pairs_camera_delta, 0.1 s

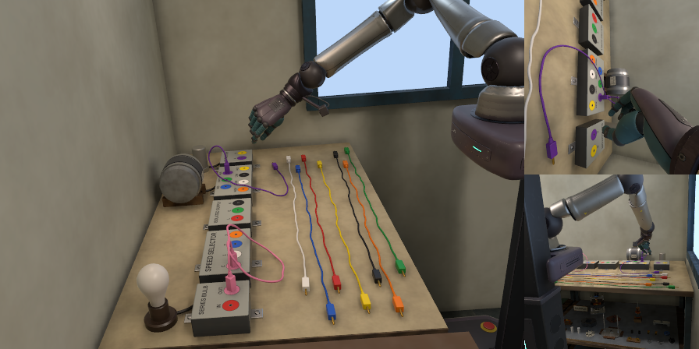R -8 -106 1391, -40 63 66, -66 30 -69, 11, tips 15 28 124, 15 65 126, 6 43 74, -10 40 66, -22 39 59. Base. Camera 580, -8 -91 -40

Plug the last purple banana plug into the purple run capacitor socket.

position x=+26 y=+10 z=+27 rotation rx=-1.5 ry=+12.2 rz=+2.4 grip=-1 thumb thumb_x=+0 thumb_y=+0 thumb_z=+0 index index_x=+0 index_y=+0 index_z=+0 middle middle_x=+0 middle_y=+0 middle_z=+0 ring ring_x=+0 ring_y=+0 ring_z=-1 little little_x=+0 little_y=+0 little_z=+0 | base forward=+0 left=+0 turn_left=+0.0
